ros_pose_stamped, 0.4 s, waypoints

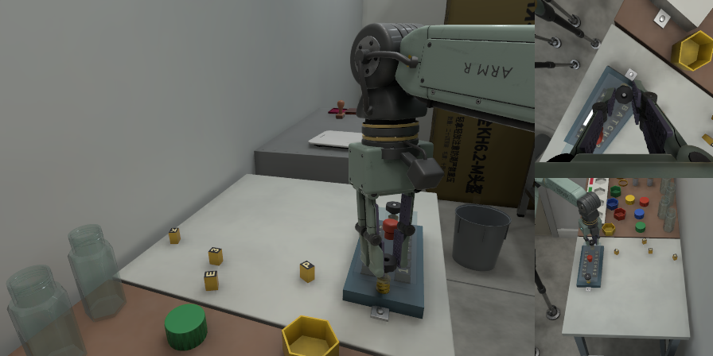R 450 211 75, -8 7 -99, 64 77 0, 26. Base. Camera 319 585 332, 62 -70 -36, -76 -65 -5
pose: {position: {x: 0.4496, y: 0.2114, z: 0.0752}, orientation: {x: -0.341, y: -0.938, z: -0.021, w: 0.052}}
gripper: {position: 0.0261}
base: {forward: 0.0000, left: 0.0000, turn_left: 0.000}

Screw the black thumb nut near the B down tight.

pose: {position: {x: 0.4496, y: 0.2112, z: 0.0752}, orientation: {x: -0.341, y: -0.938, z: -0.021, w: 0.052}}
gripper: {position: 0.0411}
